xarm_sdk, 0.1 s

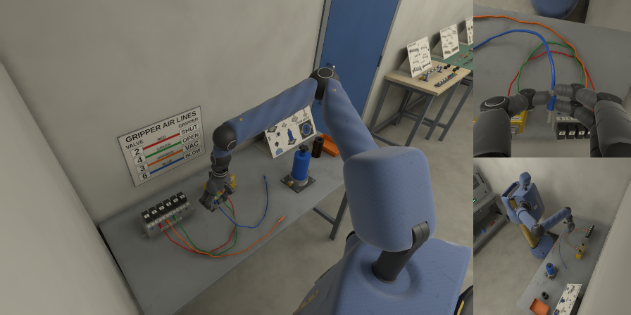R 672 -138 199, 8 10 -99, 9 99 10, 4, tips 0 -14 157, 15 12 159, -15 14 160. Base. Camera 80 354 1098, 53 -56 -64, -73 -68 -1
arm.set_servo_cartesian([671.7, -138.1, 198.7, 174.0, 4.0, 174.4])
arm.set_gripper_position(25)
arm.move_thumb(0.0, -13.9, 157.1)
arm.move_index(15.2, 11.9, 159.5)
arm.move_middle(-15.2, 14.1, 159.8)
base.move(0.0, 0.0, 0.0)

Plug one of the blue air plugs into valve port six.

arm.set_servo_cartesian([677.1, -96.6, 158.2, 178.3, 1.2, 175.1])
arm.set_gripper_position(0)
arm.move_thumb(0.0, 0.6, 148.6)
arm.move_index(15.2, -2.1, 151.5)
arm.move_middle(-15.2, -0.1, 152.3)
base.move(0.1, 0.0, 0.0)
